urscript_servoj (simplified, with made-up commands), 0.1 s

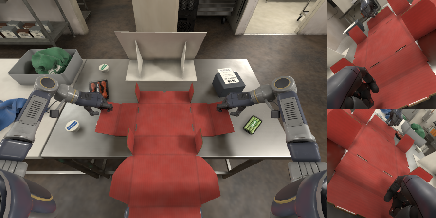R joints 61 48 -58 68 86 -93 -84, 479 -293 29, 3 16 -99, 17 97 16, 23, tips 18 23 104, 16 77 108, 6 44 74, -10 40 66, -21 39 59. L joints 64 54 -70 69 95 -87 -83, 480 284 28, 2 -16 -99, -17 97 -16, 22, tips 17 -23 104, 16 -76 107, 6 -44 74, -10 -40 66, -21 -39 60. Torso joints 513. Base. Head 0 55. Camera 107 0 603, 57 0 -82, 0 -100 0
right: servoj([1.0642, 0.8460, -1.0193, 1.1906, 1.5041, -1.6292, -1.4652])
right: rq_move(195)
right: set_thumb([0.018, 0.023, 0.104])
right: set_index([0.016, 0.077, 0.108])
right: set_middle([0.006, 0.044, 0.074])
right: set_ring([-0.010, 0.040, 0.066])
right: set_little([-0.021, 0.039, 0.059])
left: servoj([1.1103, 0.9348, -1.2139, 1.1971, 1.6588, -1.5179, -1.4540])
left: rq_move(197)
left: set_thumb([0.017, -0.023, 0.104])
left: set_index([0.016, -0.076, 0.107])
left: set_middle([0.006, -0.044, 0.074])
left: set_ring([-0.010, -0.040, 0.066])
left: set_little([-0.021, -0.039, 0.060])
set_torso([0.513])
set_base([0.000, 0.000, 0.0000])
set_head([0.0010, 0.9611])

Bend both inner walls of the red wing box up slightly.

right: servoj([1.0733, 0.8868, -1.0010, 1.2322, 1.5233, -1.6665, -1.4116])
right: rq_move(187)
right: set_thumb([0.016, 0.019, 0.106])
right: set_middle([0.006, 0.044, 0.075])
left: servoj([1.1221, 0.9735, -1.1876, 1.2444, 1.6659, -1.5538, -1.4036])
left: rq_move(191)
left: set_thumb([0.016, -0.019, 0.106])
left: set_index([0.016, -0.077, 0.108])
left: set_middle([0.006, -0.044, 0.075])
left: set_ring([-0.010, -0.040, 0.067])
set_torso([0.514])
